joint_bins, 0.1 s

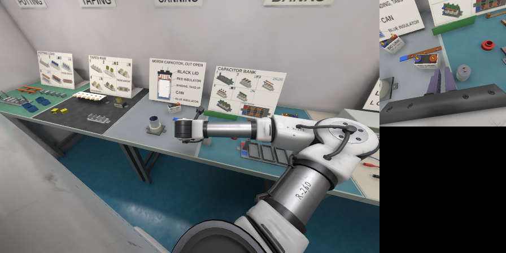R joints 30 107 -91 137 -127 85 102, 660 236 101, 73 13 -67, 18 -98 1, 11. Torso joints 588. Base. Camera 242 41 536, 64 37 -67, 50 -87 0

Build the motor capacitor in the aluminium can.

132 128 128 129 127 126 126 65 128 128 128 128
